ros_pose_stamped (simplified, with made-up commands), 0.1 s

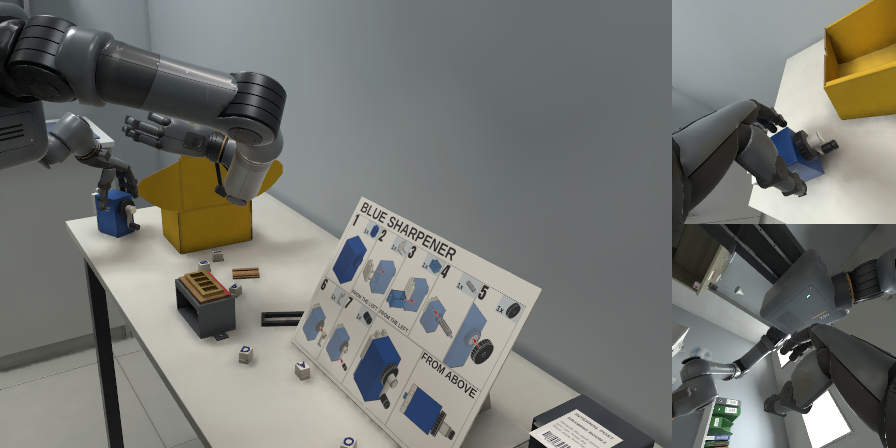R 392 -75 340, 10 98 16, -95 4 32, 70, tips 16 3 123, 27 90 125, 6 90 125, -13 40 67. L 526 189 96, 1 2 -100, -100 -10 -2, 88, tips 16 5 123, 28 -98 125, 6 -101 124, -18 -104 121. Base. Camera -532 -1047 661, 81 46 -37, 50 -86 3
right_pose: {position: {x: 0.3921, y: -0.0754, z: 0.3396}, orientation: {x: -0.349, y: 0.545, z: 0.598, w: 0.473}}
right_gripper: {position: 0.0702}
right_thumb: {thumb_x: 0.0165, thumb_y: 0.0031, thumb_z: 0.1234}
right_index: {index_x: 0.0275, index_y: 0.0897, index_z: 0.1249}
right_middle: {middle_x: 0.0056, middle_y: 0.0899, middle_z: 0.1246}
right_ring: {ring_x: -0.0131, ring_y: 0.0404, ring_z: 0.0666}
left_pose: {position: {x: 0.5261, y: 0.1889, z: 0.0962}, orientation: {x: -0.741, y: 0.672, z: 0.003, w: 0.014}}
left_gripper: {position: 0.0880}
left_thumb: {thumb_x: 0.0163, thumb_y: 0.0048, thumb_z: 0.1235}
left_index: {index_x: 0.0283, index_y: -0.0983, index_z: 0.1250}
left_middle: {middle_x: 0.0056, middle_y: -0.1011, middle_z: 0.1243}
left_ring: {ring_x: -0.0177, ring_y: -0.1043, ring_z: 0.1212}
base: {forward: 0.0000, left: 0.0000, turn_left: 0.000}

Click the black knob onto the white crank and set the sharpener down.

right_pose: {position: {x: 0.3919, y: -0.0754, z: 0.3397}, orientation: {x: -0.349, y: 0.545, z: 0.598, w: 0.473}}
right_thumb: {thumb_x: 0.0166, thumb_y: 0.0032, thumb_z: 0.1234}
right_index: {index_x: 0.0280, index_y: 0.0899, index_z: 0.1248}
right_middle: {middle_x: 0.0056, middle_y: 0.0901, middle_z: 0.1246}
right_ring: {ring_x: -0.0132, ring_y: 0.0405, ring_z: 0.0666}
left_pose: {position: {x: 0.5260, y: 0.1885, z: 0.1324}, orientation: {x: -0.741, y: 0.672, z: 0.004, w: 0.014}}
left_gripper: {position: 0.0868}
left_thumb: {thumb_x: 0.0160, thumb_y: 0.0057, thumb_z: 0.1236}
left_index: {index_x: 0.0286, index_y: -0.0985, index_z: 0.1248}
left_middle: {middle_x: 0.0056, middle_y: -0.0983, middle_z: 0.1245}
left_ring: {ring_x: -0.0177, ring_y: -0.1003, ring_z: 0.1212}
